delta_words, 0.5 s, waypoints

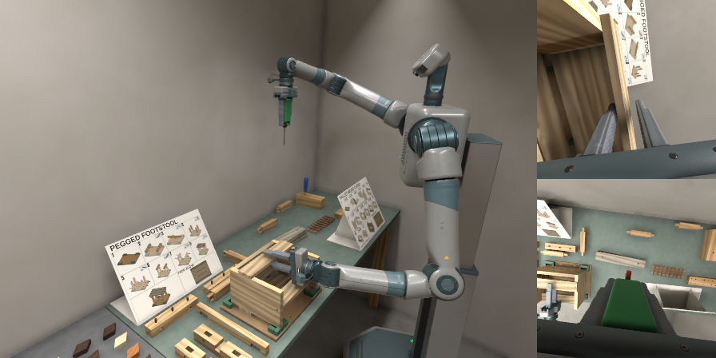R 79 192 1473, -1 100 0, 62 1 79, 42. L 1 643 1025, -81 11 58, -9 -99 7, 34. Base. Camera 823, 0 31 95, 100 -1 0

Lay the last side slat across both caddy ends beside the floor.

R right 100 down 96 away 77 tipaway 0 close 10 L right 42 up 19 near 28 tipaway 0 B500500500
